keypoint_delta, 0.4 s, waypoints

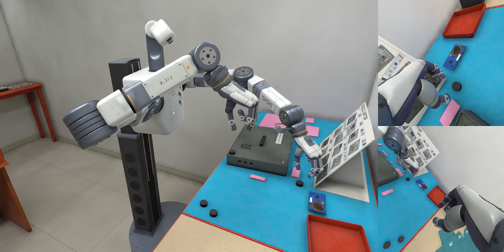R 137 292 626, 0 100 0, 99 0 -13, 15, tips 15 25 125, 15 68 125, 6 43 74, -10 41 66, -22 39 60. L 426 568 782, -1 100 1, -53 -1 85, 39, tips 15 -20 124, 24 -73 125, 7 -74 125, -10 -40 66, -21 -39 60. Base. Camera 628, -2 41 91, 100 5 0

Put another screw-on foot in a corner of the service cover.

R499500500505499500496499501t500501500i500500500m500500500r500500500l500500500 L483545490504500494500499502t500500500m500501500r500500500l500500500 B500500500
